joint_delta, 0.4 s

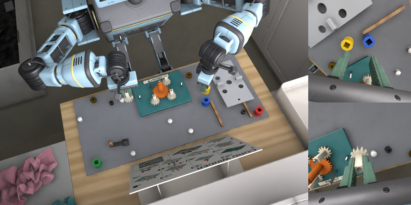R joints 140 40 -86 115 104 -96 84, 459 -151 122, 1 1 -100, -13 -99 -1, 14. L joints 147 36 -98 99 -73 91 -74, 531 168 125, 0 0 -100, 70 -72 0, 42. Torso joints 247. Base. Camera 1017 -133 1062, -45 7 -89, 30 95 -8

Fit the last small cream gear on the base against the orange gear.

R523371524503538510586486 L480518462354474496568500 T501
